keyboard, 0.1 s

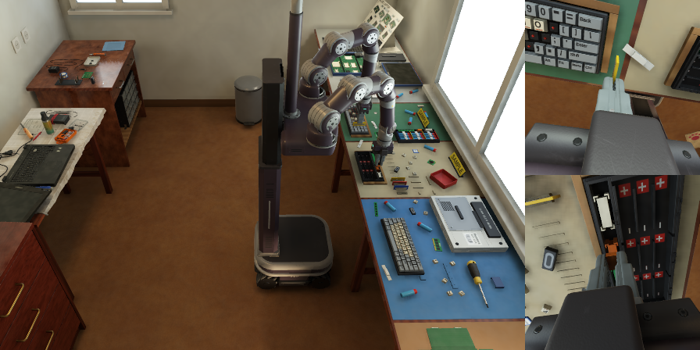R 595 1380 1662, 0 100 1, -100 0 -1, 13. L 537 1316 1939, 0 100 -1, 2 -1 -100, 2. Base. Camera 1435, 0 66 75, 100 0 0

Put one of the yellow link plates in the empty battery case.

R> f5 s1 x13 L> x2
